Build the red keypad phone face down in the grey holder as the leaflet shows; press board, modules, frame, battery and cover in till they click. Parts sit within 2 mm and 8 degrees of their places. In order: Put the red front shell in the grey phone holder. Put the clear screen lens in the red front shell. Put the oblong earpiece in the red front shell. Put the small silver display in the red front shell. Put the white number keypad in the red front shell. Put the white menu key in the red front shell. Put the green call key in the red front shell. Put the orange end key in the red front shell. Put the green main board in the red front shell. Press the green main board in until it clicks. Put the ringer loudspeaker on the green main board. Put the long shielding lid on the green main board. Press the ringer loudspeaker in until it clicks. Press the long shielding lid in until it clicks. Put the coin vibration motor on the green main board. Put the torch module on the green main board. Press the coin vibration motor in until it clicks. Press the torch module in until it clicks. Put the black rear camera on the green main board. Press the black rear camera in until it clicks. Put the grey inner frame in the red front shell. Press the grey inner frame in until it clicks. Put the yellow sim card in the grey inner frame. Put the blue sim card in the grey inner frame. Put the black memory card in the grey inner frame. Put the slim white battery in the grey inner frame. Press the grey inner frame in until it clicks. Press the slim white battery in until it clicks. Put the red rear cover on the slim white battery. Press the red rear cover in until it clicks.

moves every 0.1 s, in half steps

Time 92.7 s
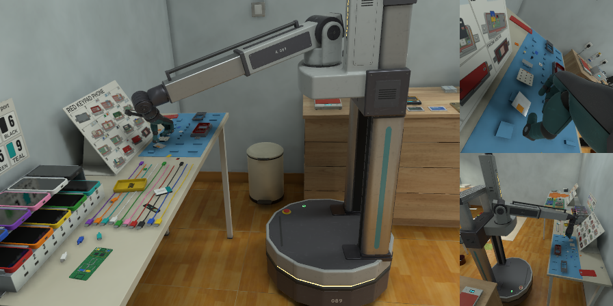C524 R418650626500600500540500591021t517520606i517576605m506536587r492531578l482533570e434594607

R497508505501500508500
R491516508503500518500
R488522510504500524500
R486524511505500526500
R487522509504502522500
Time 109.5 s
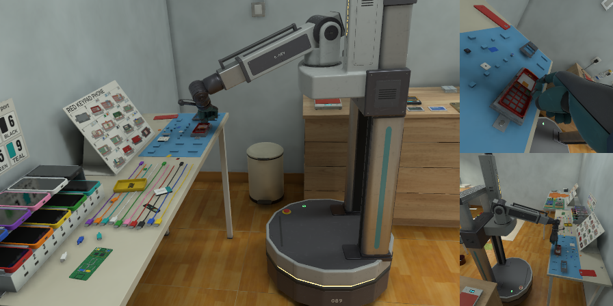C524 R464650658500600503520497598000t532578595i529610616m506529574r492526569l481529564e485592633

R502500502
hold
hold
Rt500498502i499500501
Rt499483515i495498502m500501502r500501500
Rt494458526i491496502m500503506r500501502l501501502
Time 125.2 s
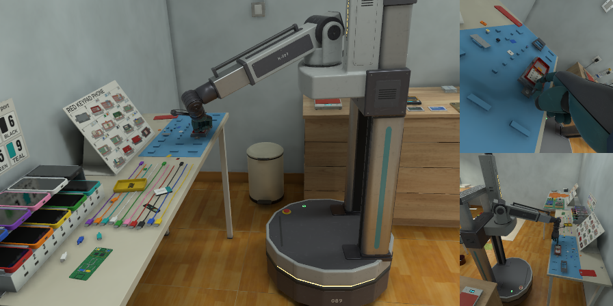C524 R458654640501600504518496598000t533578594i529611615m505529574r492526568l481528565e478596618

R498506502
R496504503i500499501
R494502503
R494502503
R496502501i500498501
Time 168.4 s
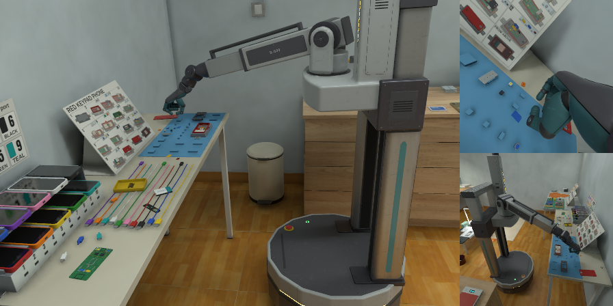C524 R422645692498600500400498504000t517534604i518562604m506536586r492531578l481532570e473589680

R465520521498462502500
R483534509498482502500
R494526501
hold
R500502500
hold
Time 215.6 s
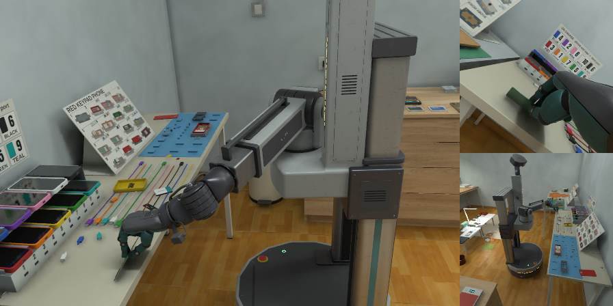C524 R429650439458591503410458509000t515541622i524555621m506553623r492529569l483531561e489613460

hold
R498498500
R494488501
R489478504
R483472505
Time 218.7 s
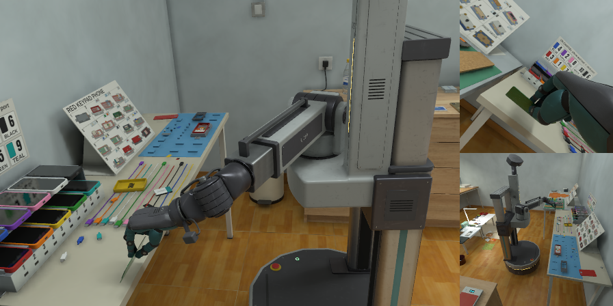C524 R439639426458590504410457509000t515541622i524555621m506553623r492529569l483531561e499605446

R502498565
R506498586
R504500597
R486500584502502498500
R465500564i499499500m500496498
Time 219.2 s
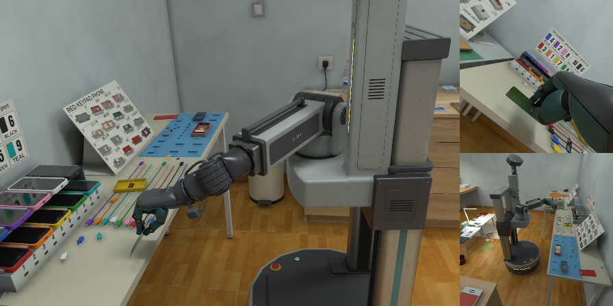C524 R437639449458591505410458509000t515541622i524555621m506553623r492529569l483531561e500604466

R453500554
R447500555
R444498560
R441498566
R441500576502500498500
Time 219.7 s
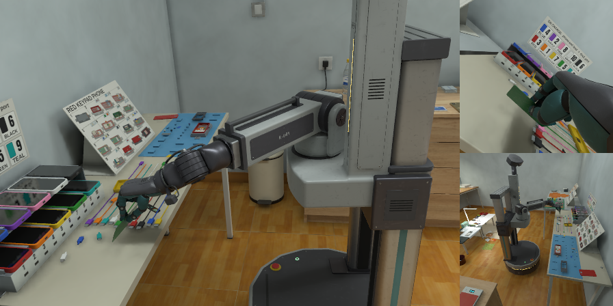C524 R423639465459591505409459509000t515541622i523556622m507553623r492529569l483531561e489604478

R441500585
R437500596500502500500
R439500605
R441500617
R443500627502500500500
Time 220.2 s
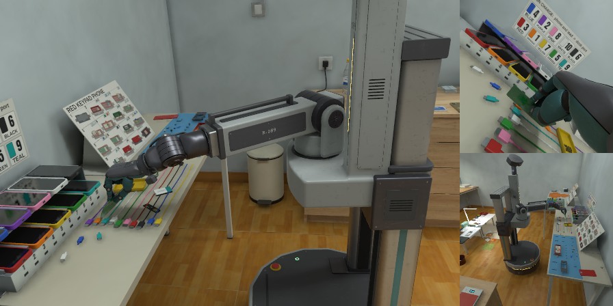C524 R406639493460592505409460509000t515541622i523556622m507553623r492529569l483531561e476604499

R447500640
R456500651500502500500
R464500666
R476500672502502500500
R489500677
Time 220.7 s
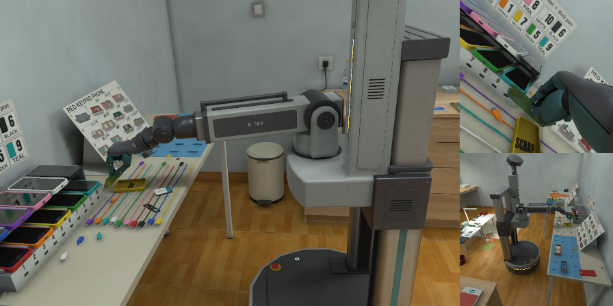C524 R396639536461592506408461509000t515541622i523556622m507553623r492529569l483531561e467603533

R502500679502502500500
R518500678
R532502677
R543502671502502498500
R553502661
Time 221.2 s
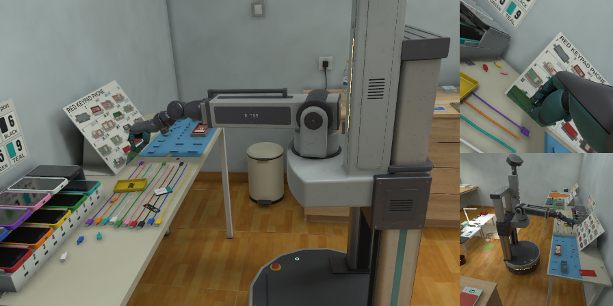C524 R404639584461592506408461510000t515541622i523556622m507553623r492529569l483531561e471603571

R563500647
R569500636502502498500
R572502623
R574502610
R573502596
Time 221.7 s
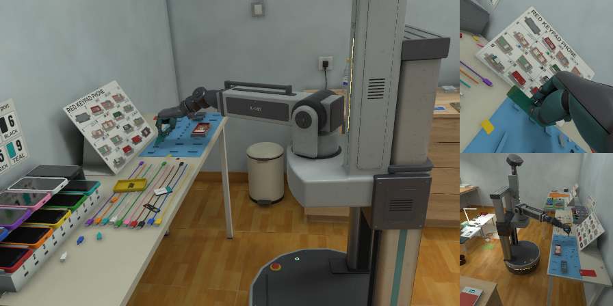C524 R424639619461592506409461510000t515541622i523556622m507553623r492529569l483531561e486603599

R571502586504502497500
R572502578
R570502566501500496500
R566502559
R563502551
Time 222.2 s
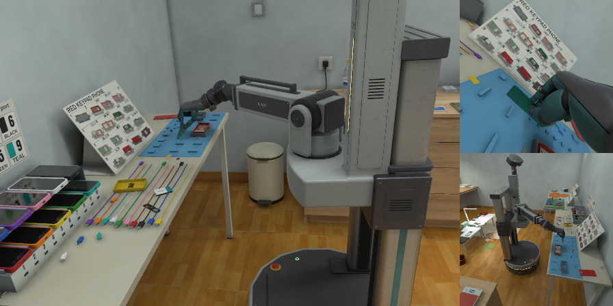C524 R443639638462592508408462510000t515541622i523556622m507553623r492529569l483531561e502603615

R560502546
R553500543
R541500555501502496500
R530500570
R516502584
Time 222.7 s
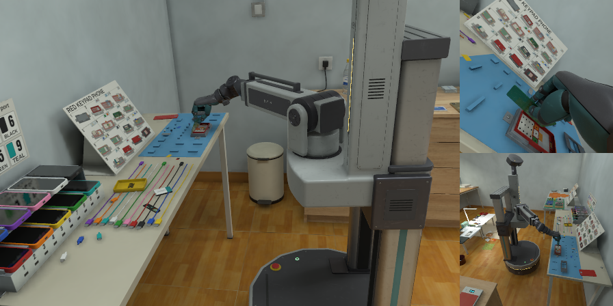C524 R456639655464593508408463510000t515541622i523556622m507553623r492529569l483531561e512602627

R509502592
R504506573
R500508545
R500506520
hold
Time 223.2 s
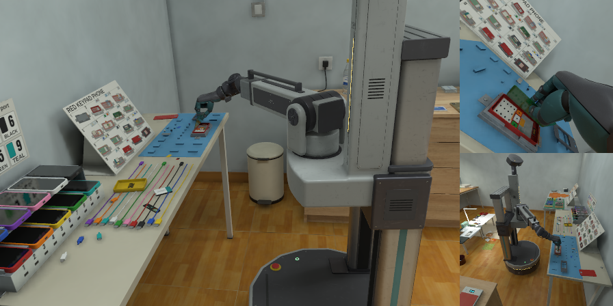C524 R457640669464593508408463510000t515541622i523556622m507553623r492529569l483531561e512603643

hold
hold
hold
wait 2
R497500496
hold
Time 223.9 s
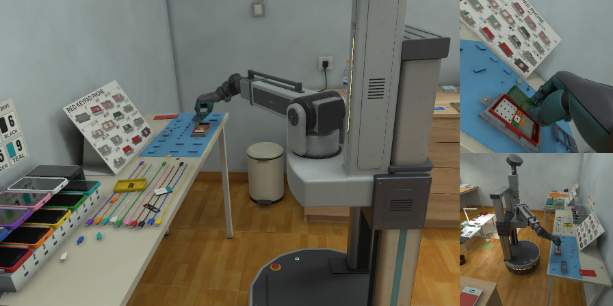C524 R457640668464593509408463510000t515541622i523556622m507553623r492529569l483531561e512603643

hold
hold
R498502500504494501500
R496506501507488505500
R496508499505490505500
R496508499503494504500
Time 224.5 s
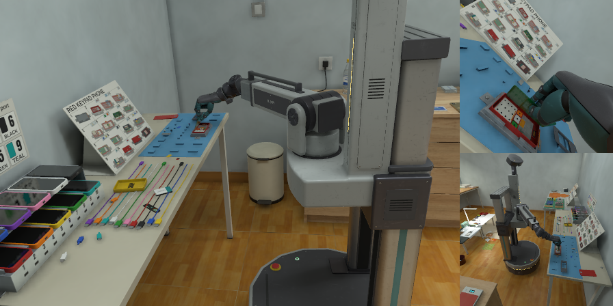C524 R456641668461592510408460503000t515541622i523556622m507553623r492529569l483531561e512605644

R498508498502496502500
R498510498
hold
R498502498
hold
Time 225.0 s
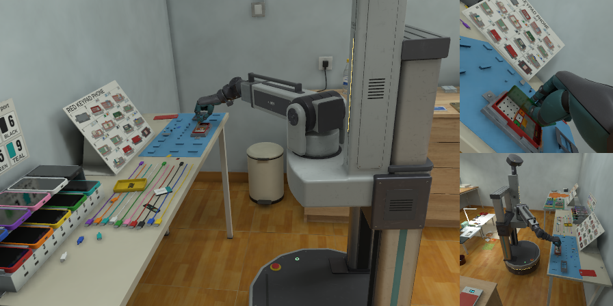C524 R456643668460591510409460501000t515541622i523556622m507553623r492529569l483531561e513607644

R497500496
R497500496
R497500496
R498502498498500500500
hold
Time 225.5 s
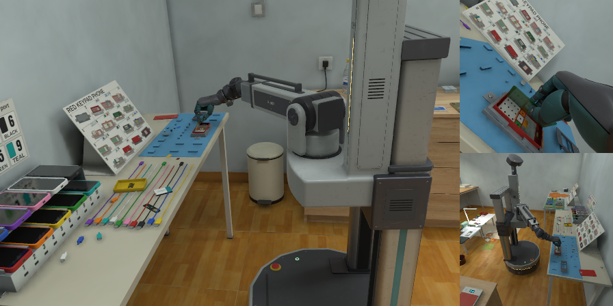C524 R456643667460591509409459502000t515541622i523556622m507553623r492529569l483531561e513607644

R498504500498500500500
R498504500496500501500
R498504502
R498502502498500498500i500497499
hold
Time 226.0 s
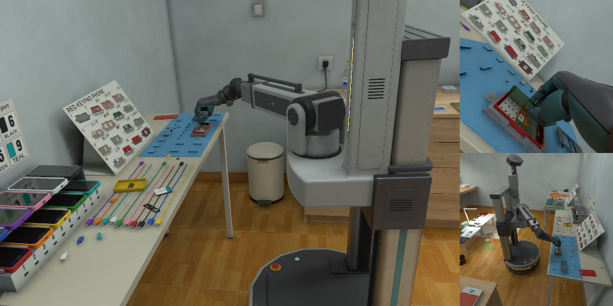C524 R456644668460591507409460503000t515541622i523556621m507553623r492529569l483531561e513608645

R498500500498500500500
hold
hold
R492500501498500498500
R484500503497500494500
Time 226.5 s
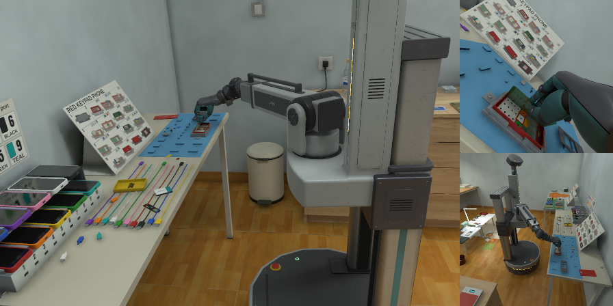C524 R455644668460592505408460504000t515541622i524556621m507553623r492529569l483531561e512608646

R484502503497500496500
R490502502
R496504501
R498506498
hold
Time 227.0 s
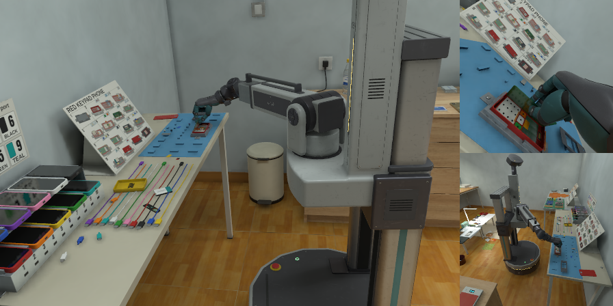C524 R454645669461592505408461504000t515541622i524556621m507553623r492529569l483531561e510608647

R498504498t500504499i500498500m499498499
Rt500501500i500499500m500499500r500500499l500501500
Rt500499500i500501500m500501500r500500501l500500501
Rr499500500l500500501
Rt500499500i500501500m500501500r499500500l500499500
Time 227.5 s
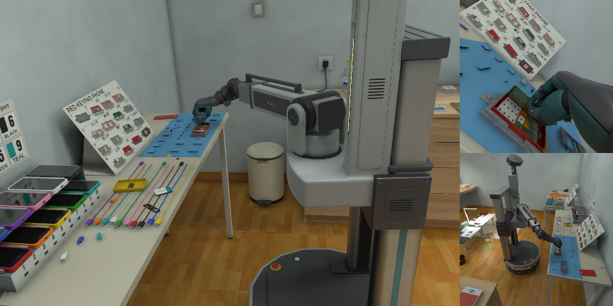C524 R454645668461592504408461504000t515540622i524557622m507554623r492529570l483531562e510608647

Ri500502500m500501500r500500499
Rt500497500i500504500m500504500l501500500
Rt500497500i500503500
Rt500495500i500503500m500505500r500500502l500501502
Ri500504501m500504500r500501503l500500504
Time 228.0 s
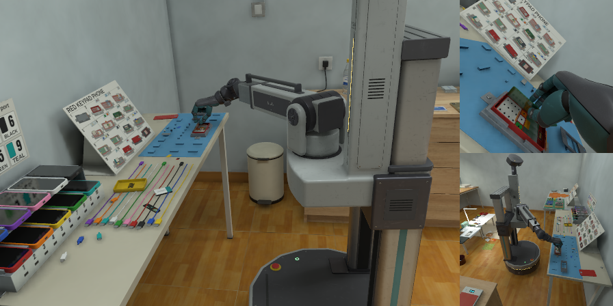C524 R454645668461592504408461504009t514536623i524560622m507559623r492529570l483531562e510608647

Rr499502505l500500505
Rm500502500r499502504l500500505
Rr499501503l500501502
Ri500499500r500500502l500501503
Ri500498500r500500502
Ri500498500
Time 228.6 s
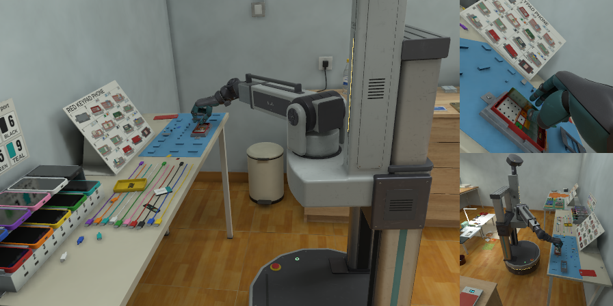C524 R454645668461592504408461504013t514534622i524563623m507561623r491531577l482531568e510608647

Rr500500501l500501502
R500500500m500501500l500501502
R504502499
R507504497t501499499i500501500
R509508496l500501501
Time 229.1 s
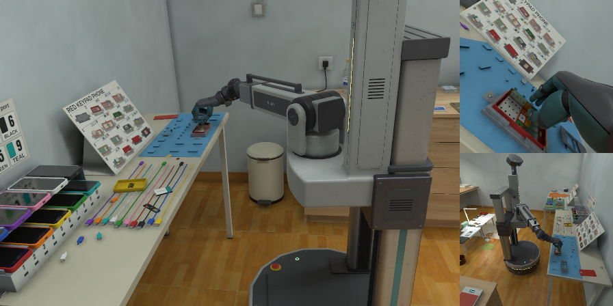C524 R455645668461592505408461504013t515534622i524562623m507562623r491531578l482532570e511609646

R510508498
R510508498t500499500i500501500m500501500
R510510498t500498500i500501500m500502500
R509508496
R509504496t500498500i500502500m500502500
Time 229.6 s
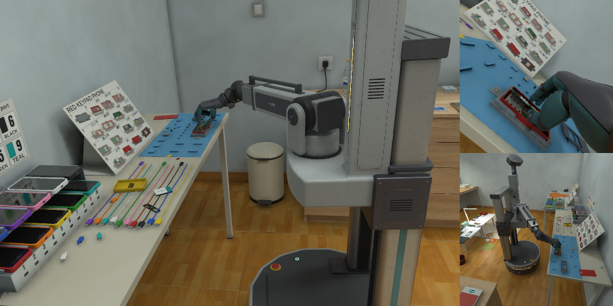C524 R458648668461592505408461504017t515532622i524563623m507564623r491531578l482532570e514611646

R509502496
R510502498t500499500i500502500
R510504498
R509508496t500496501i500501500m500501500
R509510496t500497501
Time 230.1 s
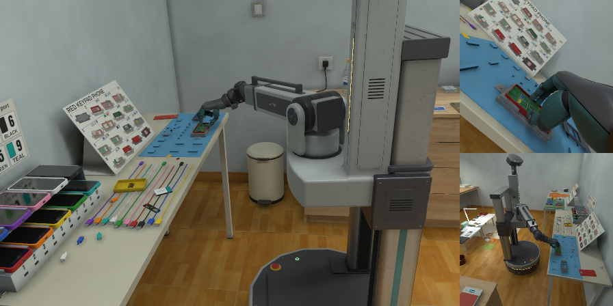C524 R461649667461592504408461504020t515530622i524565623m507565623r491531578l482532570e517611645

R510508498500502498500t500501500i500499500m500498500
R505492503499502494500t500505500i500496500m500496500
R499478506498502490500
R490484512499506482500t500503500i499500500
R483494518497508474500t500506498i499498500m500496499r500499497l501499498
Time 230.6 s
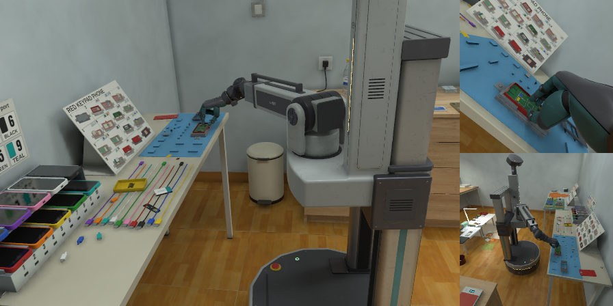C524 R462647668469595504405468507014t515534622i524562623m507562623r491531578l482532570e515607645

R479500520494508471500t500500499i500499500m500499500r500499500l500500501
R482500522495510472500t500499500r500500501
R481502520497510472500t500498501r500500501
R483500518497508474500
R486500513496506480500l501500500
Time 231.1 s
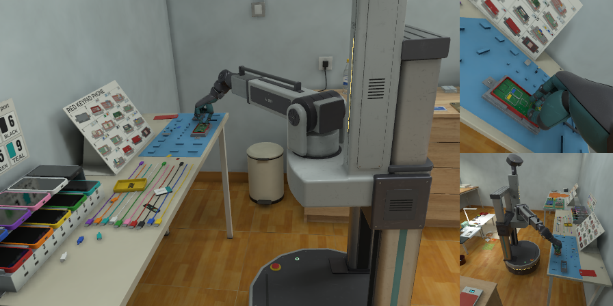C524 R459648674495600501401494516012t515534622i524561623m507560623r491531578l481532571e502600651

R490500510498504488500
R495500505499502494500
hold
R498500498
hold
hold
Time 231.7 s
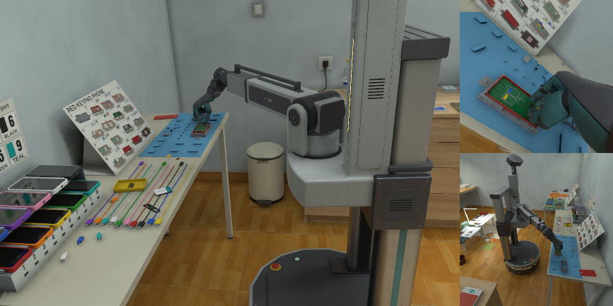C524 R458648675500600500402500518012t515534622i524561623m507561623r491531578l482532570e498598653

Rt514505500i502513501m500506502r500501501
Rt537520493i503541497m500530504r499506514l499501505
Rt547537479i503565481m500558497r493546539l492519525
Rt536550464i502562472m498575478r492585530l482556530
Rt506554457i500538475r492596503l476578509
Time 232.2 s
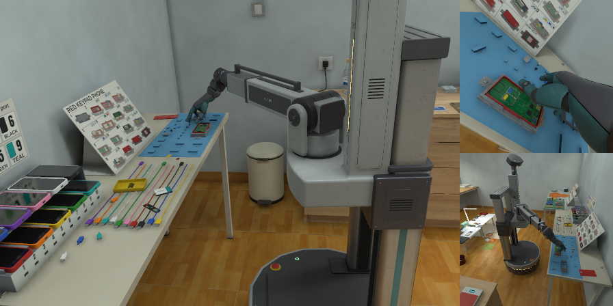C524 R458648675500600500402500518038t567575597i527629604m506628616r484590619l470564601e498598653

Rt494537469m498529481r497566483l484569488
Rm499510491l494533486
Rt492504499i500500501m499499501r500509492l501510492
Rt494493509i501492508m500459520r501483511l501497502
Rt490485516i502480516m500407508r505432517l506466516
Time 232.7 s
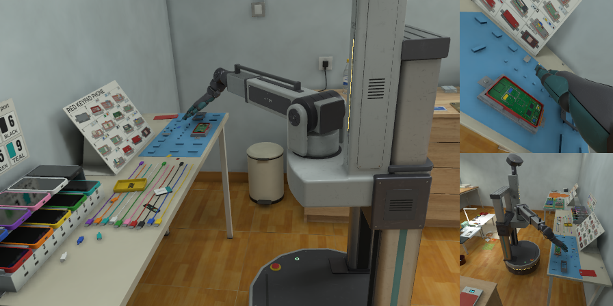C524 R458648675500600500402500518014t554600580i527633601m504623618r483627606l460613588e498598653

Rt483479516i502482514m501394472r508399487l515429504
Rt481484512i501481512m502426456r508412458l519422478
Rt485489505r505454455l510446467
Rt494497501m500494487l507480474
Rt498498499m500498491r500498491l506498489
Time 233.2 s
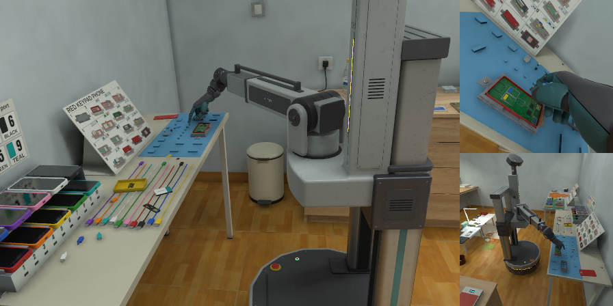C524 R458648675500600500402500518000t533581594i529611616m506530580r492527573l479530570e498598653

R504500497t500498500r500499495l503499493
R528502485500500502500
R554506471501500504500
R565512465501500504500
R559518468501500504500
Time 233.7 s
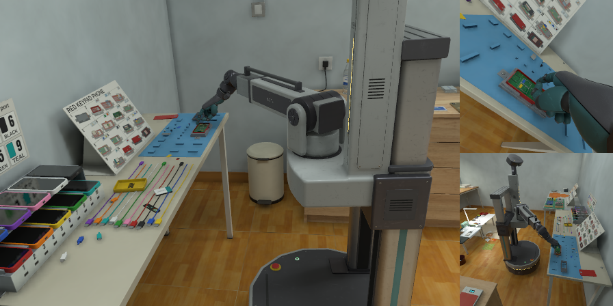C524 R469650669497600501402497518000t533578594i529610616m506529574r492526569l481529565e508600647

R535522481
R509522494
R498518500
R498516500
R500516500
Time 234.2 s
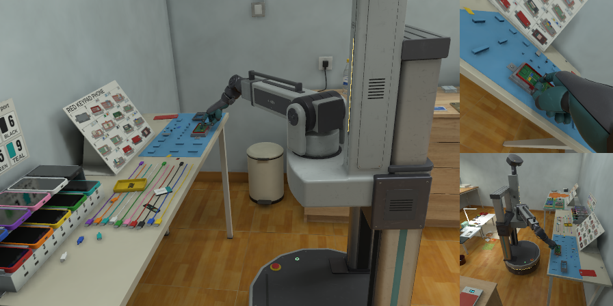C524 R472654668496600501402496518000t533578594i529612615m506529574r492526569l481529565e513604644

R500520500
R500522500
R500522500
R498520500
R496520501i499492503
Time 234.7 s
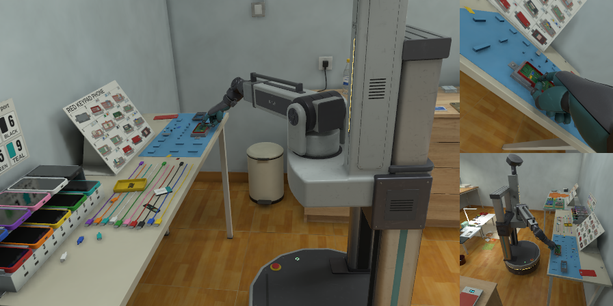C524 R473656668493600501402493518000t533578594i530618612m506529574r492526569l481529565e515607644

R496520501i499489505
Ri498488506
R498516498i498486507
R496512499i498485507
R496504501
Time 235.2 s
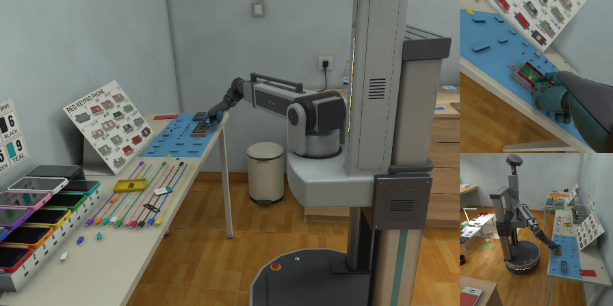C524 R473656668492600501402492518000t533578594i529615613m506529574r492526569l481529565e515607644

R496494501
R496488501i498486505
R498482502i498488504
R501476514i499491503
R501472526i501500500
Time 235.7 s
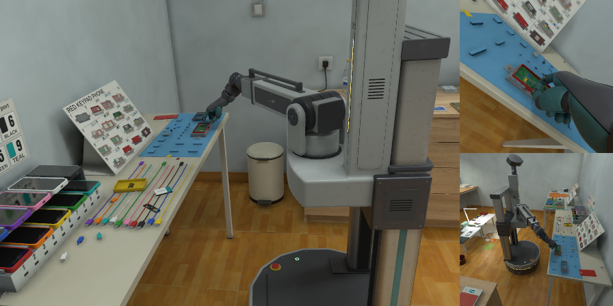C524 R473651670496600501402496518000t533578594i528600619m506529574r492526569l481529565e513603645

R502480534i501508498
R502492532i501509497
R500498520i500507497
hold
hold
hold
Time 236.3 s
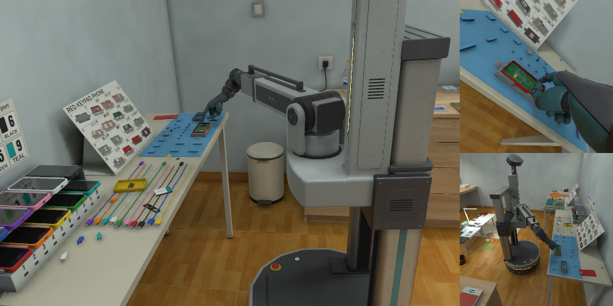C524 R473649676497600501402497518000t533578594i529610615m506529574r492526569l481529565e513600651

R498490498
R498478498
R498476498
R498482500
R498490500
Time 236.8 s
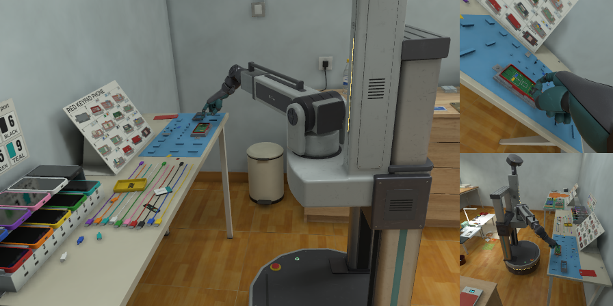C524 R473644675497600501402497518000t533578594i529610615m506529574r492526569l481529565e513596651

hold
hold
hold
B501497500
B504487500
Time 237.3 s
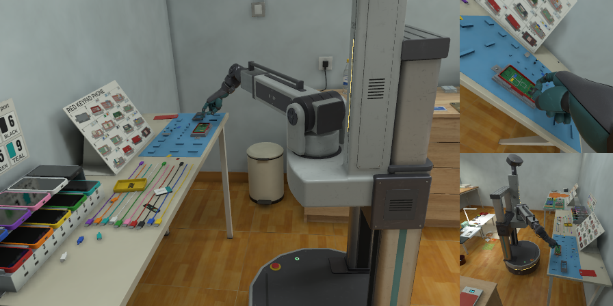C524 R473644676497600501402497518000t533578594i529610615m506529574r492526569l481529565e513596652

B508474500
B512461500
B515452500
B516446500
B517445500
